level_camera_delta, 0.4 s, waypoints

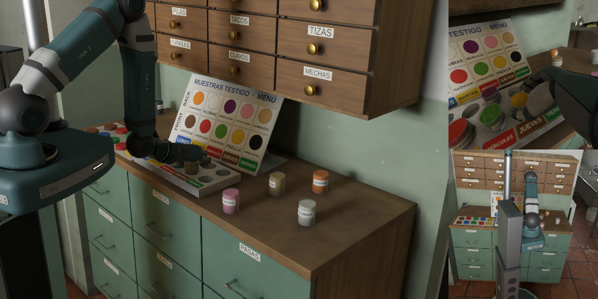R -101 580 1329, 3 64 77, 100 -1 -3, 50, tips 15 14 124, 21 79 126, 4 79 125. Base. Camera 1500, 0 38 92, 100 0 0

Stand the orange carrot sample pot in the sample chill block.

R529450496488495489504t500498500i500502500m500502500 B500500500
